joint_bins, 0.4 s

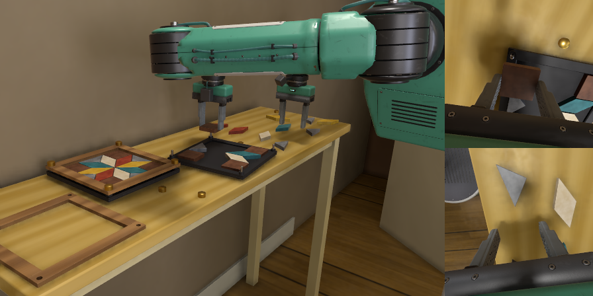R joints 95 44 -111 119 85 -73 -24, 487 -175 927, 0 1 -100, 99 15 0, 61. L joints 83 21 -93 84 -96 84 -13, 634 48 933, 1 0 -100, -98 -22 -1, 53. Torso joints 666. Base. Camera -171 976 1280, 60 -73 -33, -76 -64 4

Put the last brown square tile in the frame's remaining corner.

129 173 126 129 125 125 88 141 122 132 124 138 122 123 133 100 129 128 128 128
